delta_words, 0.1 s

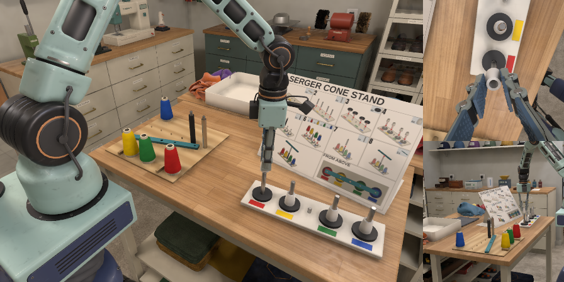R 134 453 604, 0 100 0, -10 0 -99, 24. Base. Camera 597, -1 54 84, 100 3 0

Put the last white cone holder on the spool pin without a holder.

R left 1 down 3 near 1 close 10 B500500500
